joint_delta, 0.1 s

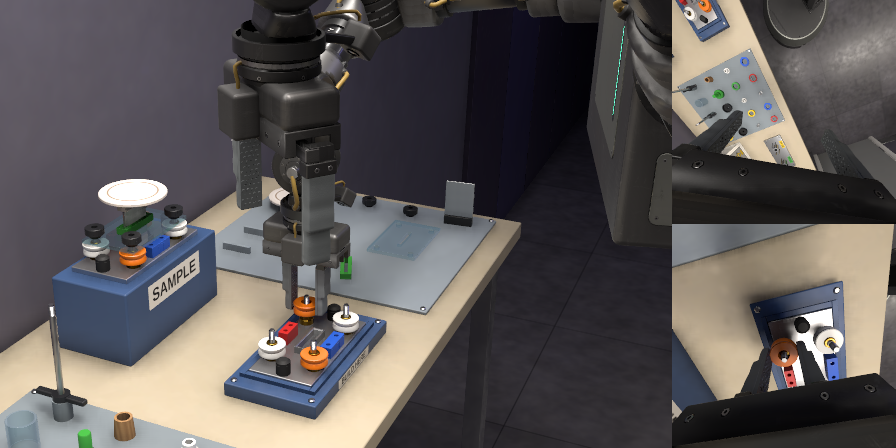R joints 82 17 -112 94 -66 -9 93, 487 -136 54, 0 0 -100, -96 27 0, 35. L joints 147 47 -133 123 -73 31 -166, 420 360 400, 0 0 -100, -61 79 0, 110. Torso joints 898. Camera 267 1093 728, 13 -90 -41, -99 -15 1

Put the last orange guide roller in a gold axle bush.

R493498498492505496494491
